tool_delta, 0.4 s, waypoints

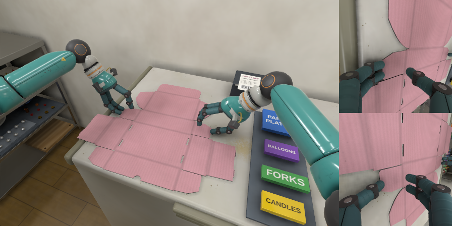R 125 456 437, -58 79 19, -75 -61 25, 40, tips 0 -30 145, 12 27 146, -12 27 146. L -164 459 532, 51 84 -17, 80 -54 -25, 40, tips 0 29 145, 12 -29 147, -12 -29 147. Base. Camera 1269, 0 68 74, 100 0 0

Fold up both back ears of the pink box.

R498506504499500500502t500498501i500500500m500500500 L498503501499499500500t500500500i500500501m500500500 B500500500
